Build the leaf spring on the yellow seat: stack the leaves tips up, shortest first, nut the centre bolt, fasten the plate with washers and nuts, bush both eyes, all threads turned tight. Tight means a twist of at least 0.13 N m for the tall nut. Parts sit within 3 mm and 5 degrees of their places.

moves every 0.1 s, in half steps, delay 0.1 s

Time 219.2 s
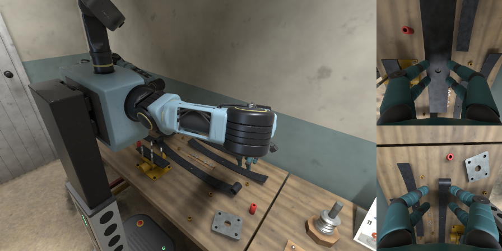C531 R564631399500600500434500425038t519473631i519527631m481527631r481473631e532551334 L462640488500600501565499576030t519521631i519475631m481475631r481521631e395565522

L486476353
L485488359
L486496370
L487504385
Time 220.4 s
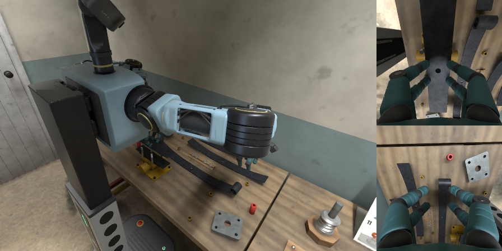C531 R564631399500600500434500425038t519473631i519527631m481527631r481473631e532551334 L458641444500600500565500576030t519521631i519475631m481475631r481521631e426571512

L496500488
hold
hold
hold
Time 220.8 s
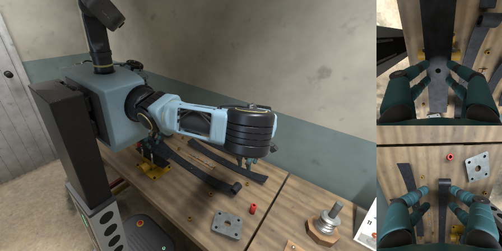C531 R564631399500600500434500425038t519473631i519527631m481527631r481473631e532551334 L458641442500600500565500576030t519521631i519475631m481475631r481521631e427572511

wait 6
L497498501
L499502504
L499506504
L499508504
L497510503500502500500
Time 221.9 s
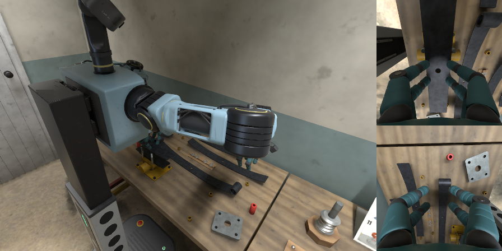C531 R564631399500600500434500425038t519473631i519527631m481527631r481473631e532551334 L458642443500600500565500576030t519521631i519475631m481475631r481521631e427573511

L496510501
L496512501
L496512499
L498512499
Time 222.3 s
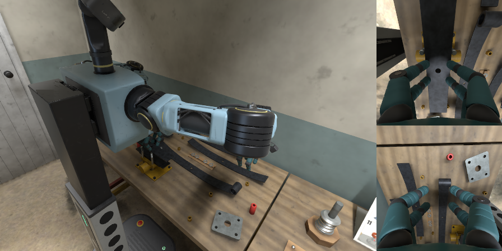C531 R564631399500600500434500425038t519473631i519527631m481527631r481473631e532551334 L458645443500600500566500575030t519521631i519475631m481475631r481521631e427574511

L498512499
L498508499
hold
hold
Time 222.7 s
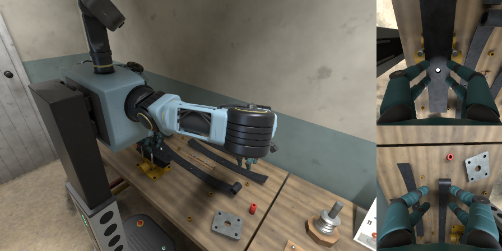C531 R564631399500600500434500425038t519473631i519527631m481527631r481473631e532551334 L458647443500600500566500575030t519521631i519475631m481475631r481521631e427575511

hold
L496512501e503500497
L496528501
L496544501500498500500
L496548499
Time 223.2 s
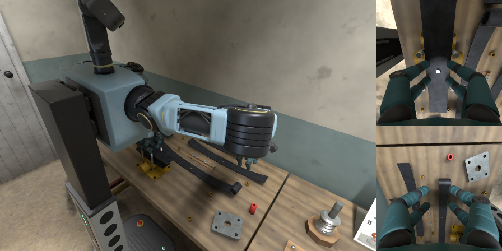C531 R564631399500600500434500425038t519473631i519527631m481527631r481473631e532551334 L458649443500600500566500575030t519521631i519475631m481475631r481521631e427575510

L496544501
L496532499
L496518499
hold
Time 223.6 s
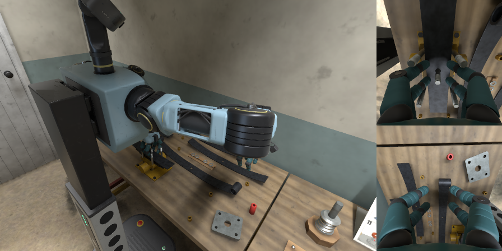C531 R564631399500600500434500425038t519473631i519527631m481527631r481473631e532551334 L458656443500600500565500576030t519521631i519475631m481475631r481521631e427579509

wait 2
L496504501t500474488i500540480m500539480r500463479
Lt500487495i500524491m500524491r500479491
L496502501t500502500i500504499m500504499r500500499
Lt500508500i500496500m500496500r500508500
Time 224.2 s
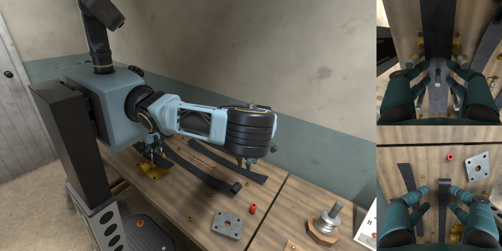C531 R564631399500600500434500425038t519473631i519527631m481527631r481473631e532551334 L458658443500600500565500576030t519521631i519475631m481475631r481521631e427580509

L497500501t500509500i500495500m500494500r500509500
L497496501t500510500i500493500m500493500r500510500
L497480501t500505500i500494500m500494500
L496458499t500500501i500499500m500499500r500499500
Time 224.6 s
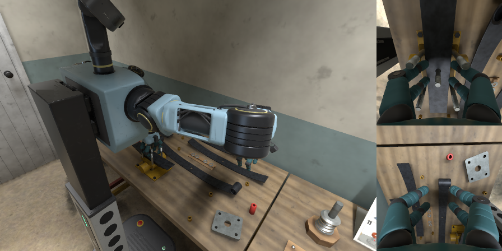C531 R564631399500600500434500425038t519473631i519527631m481527631r481473631e532551334 L458658443500600500565500576041t519530631i519472631m481472631r481529631e427580509

L498428499t500492499i500511498m500511498r500488498
L496406505t500496500i500503500m500504500r500496500
L491408539t500490498i500515497m500515497r500486497
L481422578t500501500i500498501m500498501r500503501e427438546
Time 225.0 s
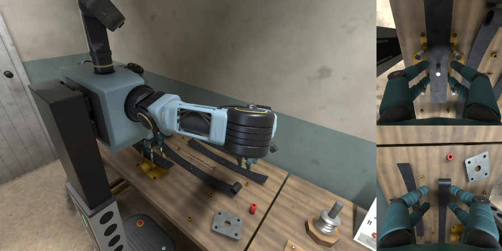C531 R564631399500600500434500425038t519473631i519527631m481527631r481473631e532551334 L458648443500600500565500576034t519526631i519475630m481475630r481524630e427576511

L473450613i500497501
L467476632t500504501
L460498639
L456516639
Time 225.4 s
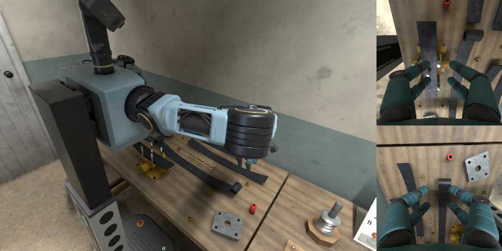C531 R564631399500600500434500425038t519473631i519527631m481527631r481473631e532551334 L455639455500600500565500576034t519526630i519476631m481476631r481525631e412567519

L453530636
L447540634
L443552628e377500493
L438562623
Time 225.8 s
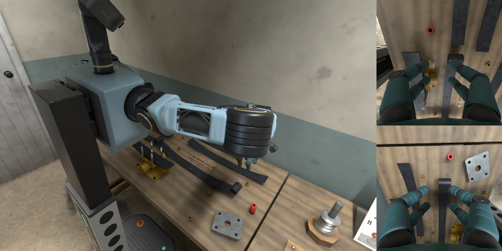C531 R564631399500600500434500425038t519473631i519527631m481527631r481473631e531551334 L448642479500600499565500576037t519527631i519473631m481474631r481527631e388566523

L435572615
L432580610502498501500
L430584605
L427586600
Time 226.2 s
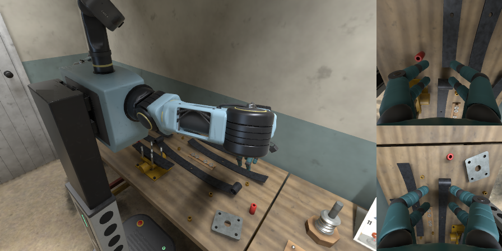C531 R564631399500600500434500425038t519473631i519527631m481527631r481473631e532551334 L439653498500600499565501576037t519527631i519473631m481474631r481527631e372567520

L428584598
L433578595
L444562582
L458542566
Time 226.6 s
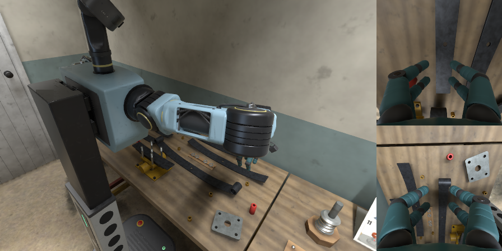C531 R564631399500600500434500425038t519473631i519527631m481527631r481473631e532551334 L428666514500600499565501576037t519527631i519473631m481474631r481527631e364570517

L473524541
Le504498501
hold
hold
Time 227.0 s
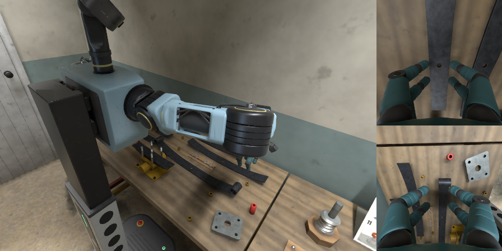C531 R564631399500600500434500425038t519473631i519527631m481527631r481473631e532551334 L423672522500600500565500576037t519527631i519473631m481474631r481527631e362571516

L500498500502500501500
hold
hold
hold
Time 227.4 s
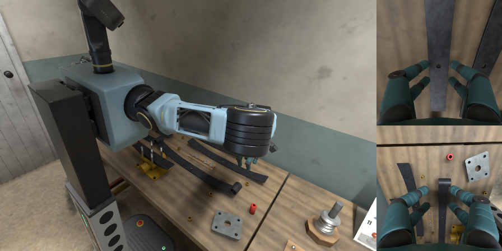C531 R564631399500600500434500425038t519473631i519527631m481527631r481473631e532551334 L423672523500600500565500576037t519527631i519473631m481474631r481527631e362570516

hold
L499500497
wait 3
L499510497
L499522496498502499500
L499530496
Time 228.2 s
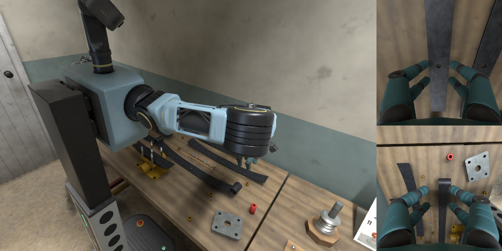C531 R564631399500600500434500425038t519473631i519527631m481527631r481473631e532551334 L423672523500600501565500576037t519527631i519473631m481474631r481527631e363570516

L499530497
L499528497501502498500
L498526499e504518499
L499518497
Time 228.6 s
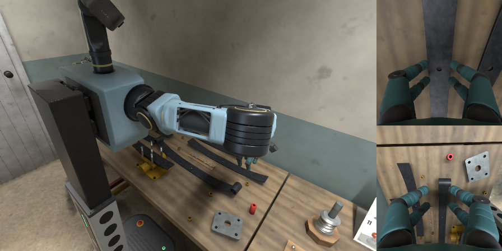C531 R564631399500600500434500425038t519473631i519527631m481527631r481473631e532551334 L423677522500600500565501576037t519527631i519473631m481474631r481527631e365572517

hold
Lt500495500i500505500m500504500r500495500
hold
Lm500504500
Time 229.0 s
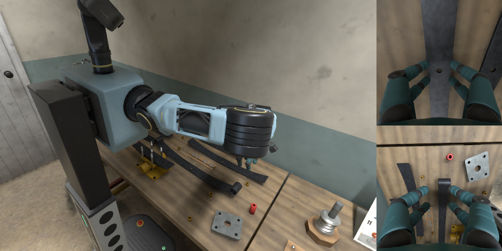C531 R564631399500600500434500425038t519473631i519527631m481527631r481473631e532551334 L423679522500600500566500575037t519527631i519474631m481474631r481527631e365574517

Lt500495500i500505500m500504500r500495500
R497498501 Lt500495500i500505500m500504500r500495500
Lt500499500m500504500r500495500
Li500500501m500499500r500495500
Lt500489496i500516495m500515495r500484495
Lt500479491i500531486m500530487r500469486
Lt500471486i500542476m500541477r500458476
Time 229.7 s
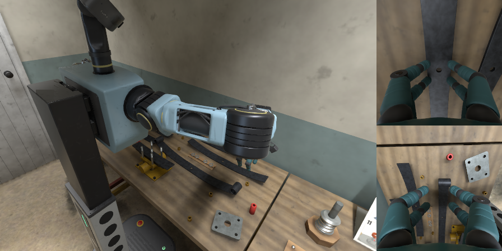C531 R564631399500600500434500425038t519473631i519527631m481527631r481473631e532551334 L423678522500600500566500575030t519523631i519476631m481476631r481523631e365574517

hold
L496510499
L496512499r500459476
L496510499
hold
L496508499
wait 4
L496504499
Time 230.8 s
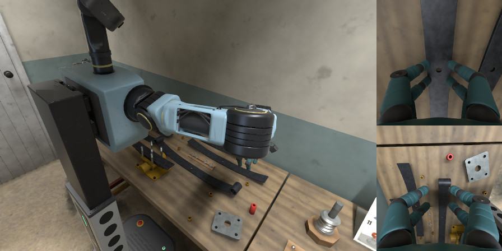C531 R564631399500600500434500425038t519473631i519527631m481527631r481473631e532551334 L423678522500600500566500575030t519523631i519476631m481476631r481523631e365574517

L496500499
L496494499
L496478499
L497456497
L501420496
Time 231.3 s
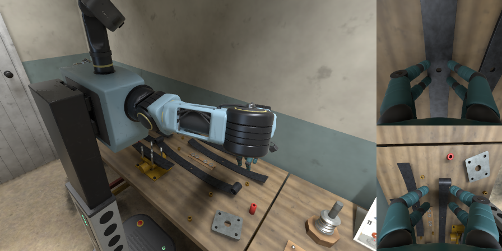C531 R564631399500600500434500425038t519473631i519527631m481527631r481473631e532551334 L423677522500600500566500575030t519522631i519476631m481476631r481523631e364574517

L506392489
L515370476
L527366459
L543378437
